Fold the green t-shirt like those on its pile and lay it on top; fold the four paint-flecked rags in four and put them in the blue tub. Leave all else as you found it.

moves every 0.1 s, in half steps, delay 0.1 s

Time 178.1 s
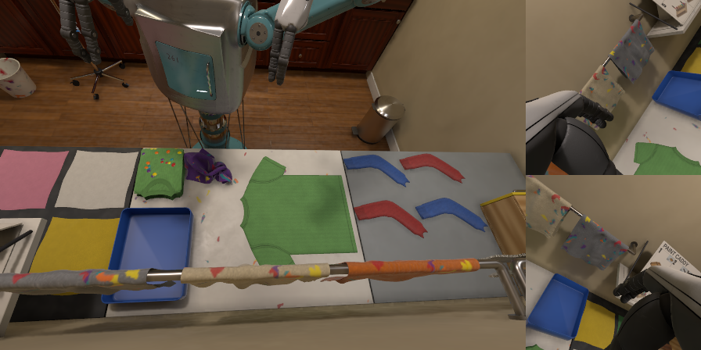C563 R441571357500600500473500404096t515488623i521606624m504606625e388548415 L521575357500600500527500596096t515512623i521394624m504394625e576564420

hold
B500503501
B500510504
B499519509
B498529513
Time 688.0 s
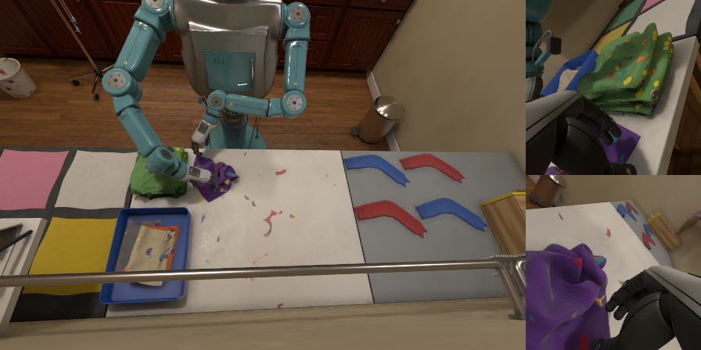C563 R467712344511599489599490503038t515521625i521573626m504573625e401649403 L458712389498600496551505586038t515480625i521427626m504427626e546664411

R500500500 L502500500
hold
hold
hold
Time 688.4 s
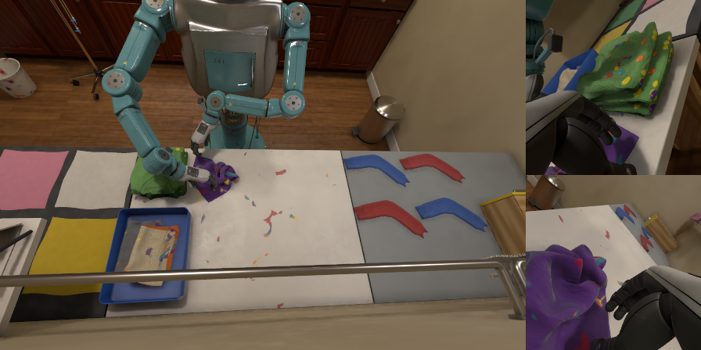C563 R466712344511599489599490503038t515521625i521573626m504573625e401649403 L458712389497600496551505586038t515480625i521427626m504427626e546664411

R504500496508514500500 L498500496500492500500
R508500494514528500500e504488494 L496500492500486500500
R510500492516534501500 L494500490500482500500
R510500490516534501500 L496500488500482500500
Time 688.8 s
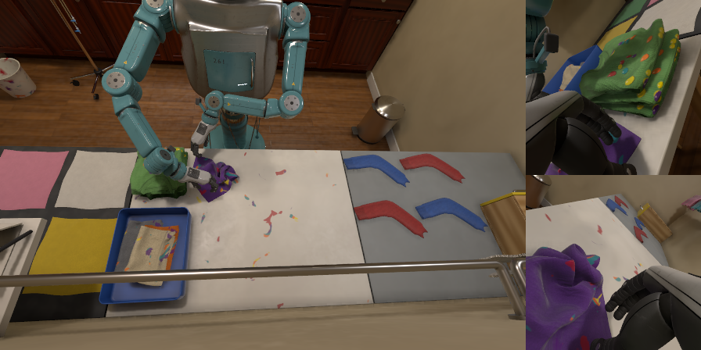C563 R467712343509599495599490489038t515521625i521573626m504573625e402648403 L458712387498600496545505589038t515480625i521427626m504427626e545665411

R510500490518536499500 L496502488500482500500
R508500490518536497500 L496500490500482500500
R508502492516534497500 L496500490500480500500
R508502490516534497500 L494500490500482500500
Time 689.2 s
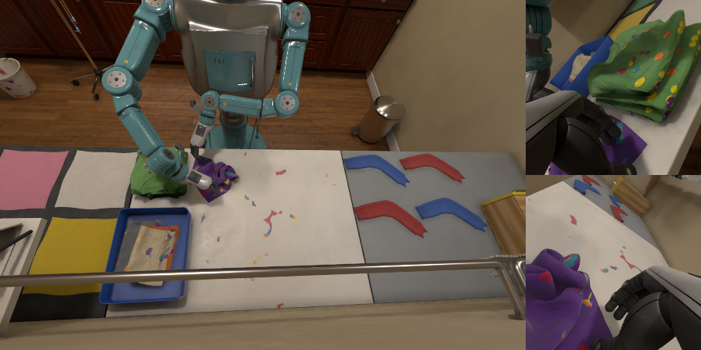C563 R470712342511599506592492461038t515521625i521573626m504573625e403646402 L457712385498600495531505595038t515480625i521427626m504427626e540666412

R508502490514532494500 L496502488500482500500
R506500492514530494500 L496502490498484500500
R504502494512528494500 L496502492498486500500e484498499
R504502494510526494500e496490498 L496502492500488500500
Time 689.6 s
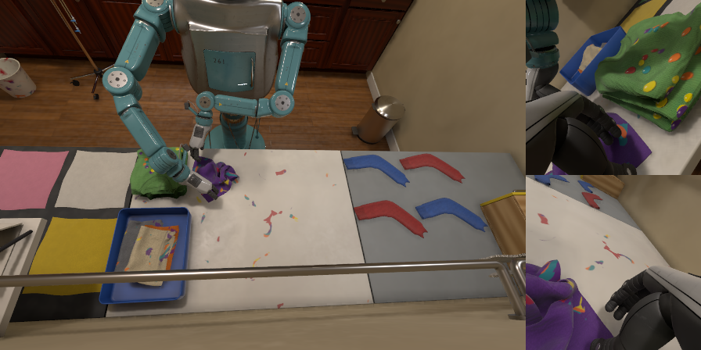C563 R471712340517598513580494441038t515521625i521573626m504573625e403645402 L456712383499600495520505598038t515480625i521427626m504427626e536666413

R504504494508522494500 L498502492500488500500
R502502494508518494500 L498502494500490500500
R502504498506516496500 L498504496500492500500
R502504498504512496500 L498504496500494500500
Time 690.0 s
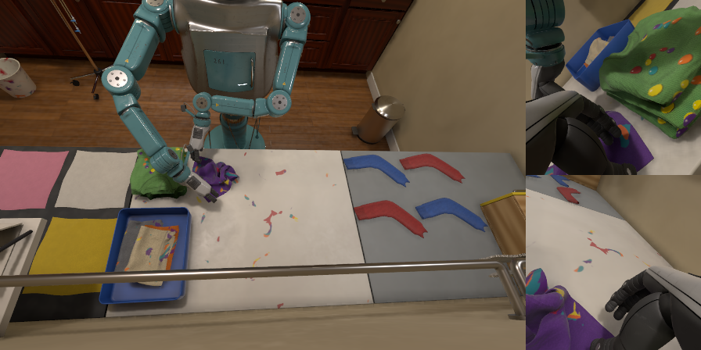C563 R472713339522596516571495429038t515521625i521573626m504573625e403644401 L456713381499600495512505599038t515480625i521427626m504427626e533667413

R502504498502508498500 L500504496500496500500
R502506498502506498500 L500504498
R502506500 L500506500500498500500
R500510500 L500512500
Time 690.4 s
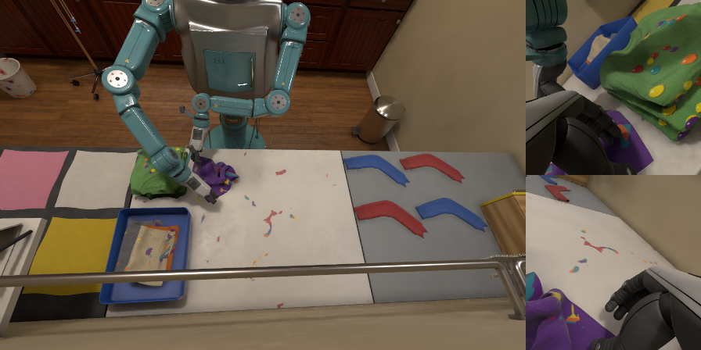C563 R473714339525596516567495426038t515521625i521573626m504573625e403645401 L456714381499600495510505599038t515480625i521427626m504427626e533667414

R498518500 L500518500
R500522500 L500524500
R500520500 L500522500
R500516500 L500516500
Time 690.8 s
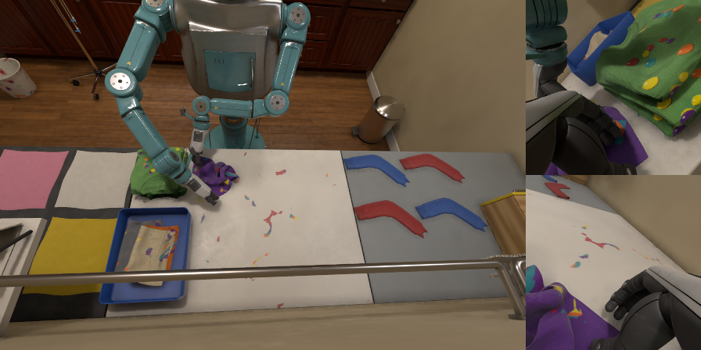C563 R472717339525596517567495426038t515521625i521573626m504573625e404647402 L456718381500600495510505599038t515480625i521427626m504427626e532668415

R500514500 L500514500
R500514500 L500514500
hold
R500506502
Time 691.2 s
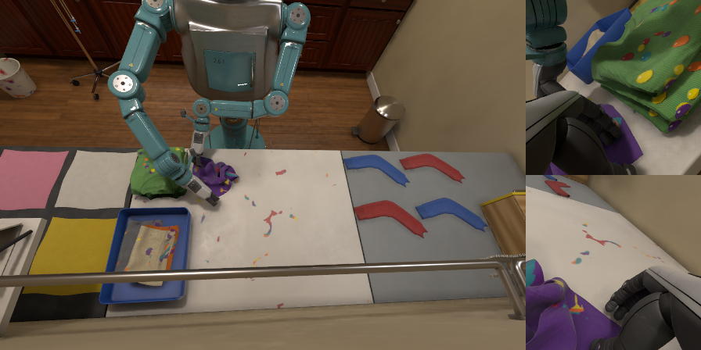C563 R473720339525596516567495426038t515520625i521573626m504573625e405649402 L456720381499600495510505599037t515479624i521427626m504427626e532669416

hold
hold
R498506502t500505500i500494500m500496501 L500506498t501495500i500506500m500506500
R498506504m500496500 L500506496
R496506506t500505500i500494500m500495500 L500506494i500506499m500506499
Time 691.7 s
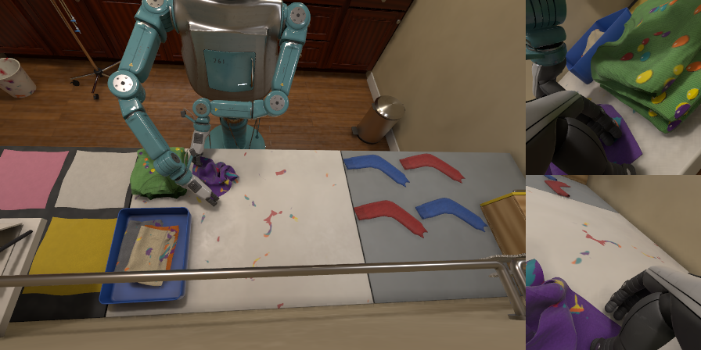C563 R473719339525596516567495426034t515522625i521571626m504572626e405649402 L456720381499600495510505599035t514479624i521430626m504430626e532669416

R494506506t500505500i500494500m500494500 L500506492t501494500i500507500m500506500
R494506504t500505500i500494500 L500506492t501494500i500506500m500506500
R494506504t500505500i500494500m500495500 L502506492t501494500i500505500m500505500
R494506506t500505500i500494500m500495500 L502506490t501493500i500506500m500506500
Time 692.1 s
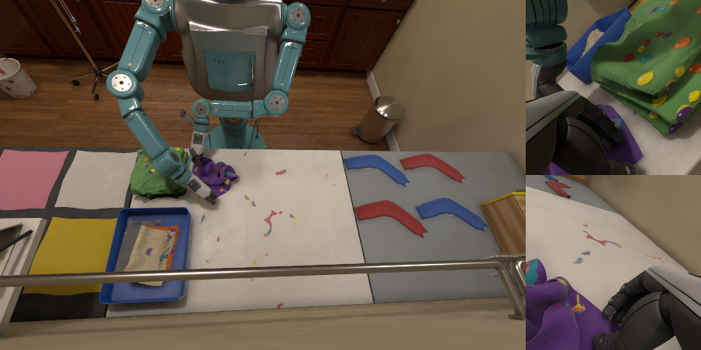C563 R472719340525596516567495426021t515529625i521562626m504567625e404649403 L455720380499600496510504599024t515477625i521438626m504438626e532669416

R494506506t500505500i500494500m500495500 L502506490t501492500i500506500m500506500
R494506504t500505500i500493500m500495500 L500506492t500492500i500506500m500506500
R494506504t500505500i500493500m500495500 L500506492t500491499i500506499m500506499
R494506506t500506499i500493499m500495500 L500506492t500490499i500506500m500506500
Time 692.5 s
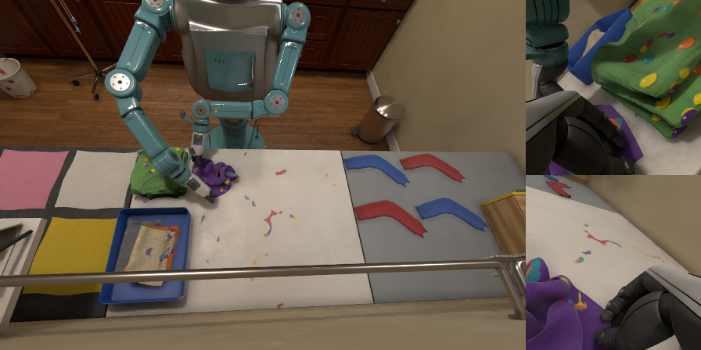C563 R471719341525596516567495426009t516534625i521555626m504562625e402649403 L455720379499600496510505599012t515472625i521445626m504445626e531669415

R494506506t500506500i500493499m500495500 L500506492t500491499i500505500m500506500
R494506506i500494498m500495500 L500506492t500492499i500506499m500505500
Rt500504500m500495500 Lt500493499i500506498m500505499
Rt500507499m500495500 Lt500493500
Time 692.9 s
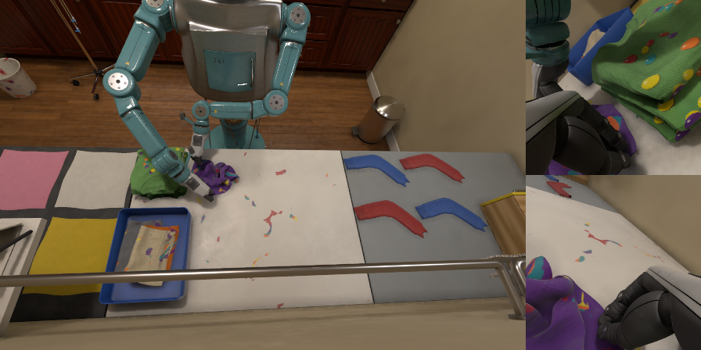C563 R471719341525596516567495426000t515539625i522549625m504556625e401648403 L455720378499600495510505599000t515464625i521452625m504451626e531669415

R496506502m500496500 Lt500493500
Rt500507499m500496500 L502506496t501492499m500501500
Rm500496500 L502506496t501491499
Rm500496500 Lt501489497i499503499m500502499
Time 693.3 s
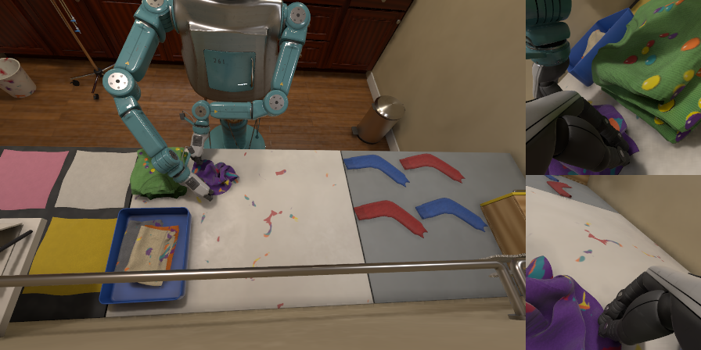C563 R471719342525596516567495426000t514542625i522551625m505552625e401648403 L455720378499600495510505599000t515461626i521451625m504453625e531669415

Ri499496499m500496500 Lt503477491i498512495m501506497
Rt501505499i499500500m500496500 Lt504466483i497521490m501511494
Rt501508497i499495498m500499499 Lt505464480i498524487m501512493
Rt503522491i498486494m500495497
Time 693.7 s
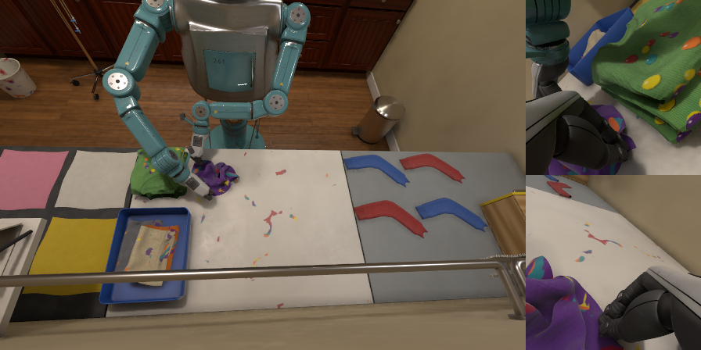C563 R471719341525596516567495426000t514543625i522552626m505549625e401648403 L455720378499600495510505599000t514457624i521451625m505455625e531669415

Rt504533483i497478489m500491494
Rt505534482i497476488m501490495 Li497523488
Lt505468482
Rm501491495
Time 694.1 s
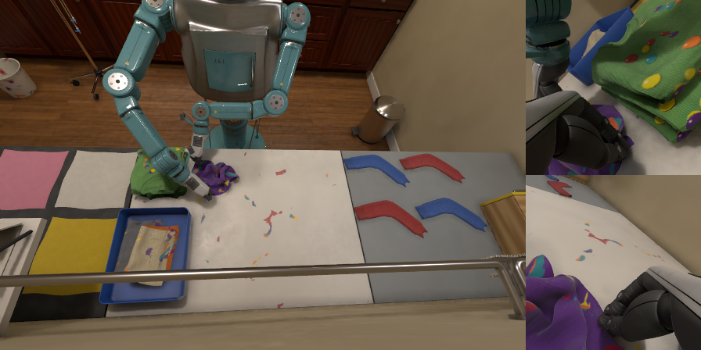C563 R470720342525596516567495426000t515548624i522552626m507549624e401648403 L455720377499600495510505599000t514455624i521451625m505455624e531669415

hold
hold
hold
hold
R498496500 L500494500
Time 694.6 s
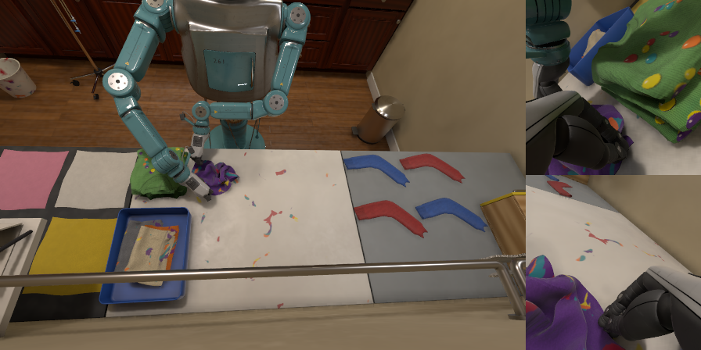C563 R470720342525596516567495426000t512549623i521549625m502548623e401648403 L455720377499600495510505599000t514455624i521451625m505455624e531669415

R498488500 L500486500
R498474500t506527486i498480489m503493496e492474496 L500474498e502484490
R500466500t506522490i498483492m502494498 L500468500e502482488
R500468500t506525487i498482490m502493496 L500470500
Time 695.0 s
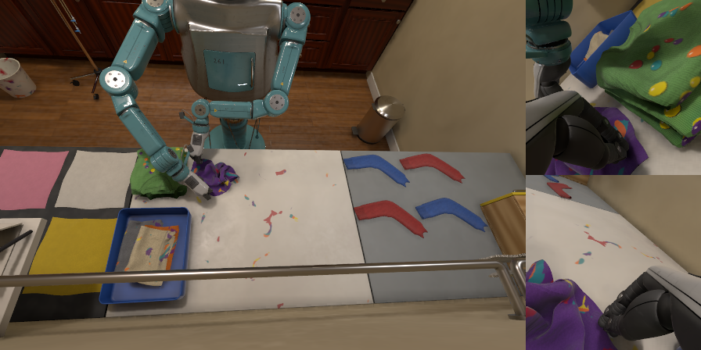C563 R470716342525596516567495426000t513549623i521549625m504549624e400646403 L455716377499600495510505599000t514455624i521451625m505455624e531667414

R500480502t506528485i497479489m501491495 L500478500
R500488500t506529483i497478488m502490494 L500488500t501502501i500499500m500495501
Rt503507497i499493497m500497499
Rt503509495i498491496m499496498
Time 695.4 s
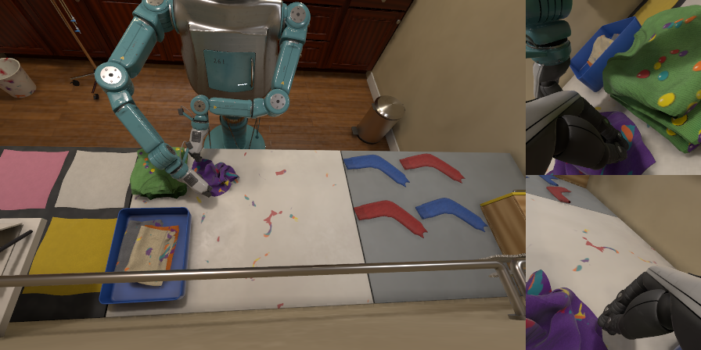C563 R470712342525596516567495426000t514550623i522549625m506549624e398642402 L455713377499600495510505599000t515457625i522448626m504452625e532665413

Rt502508496i498492497m498497499 L500500500t501491496i499506497m500500499
Rt501503498i499495498m499499500
Rt501500499i500497499m499501501 Lt500494497i499505498
Rt500495500i500501500m499502501 Lt500497499i500503499m499500500
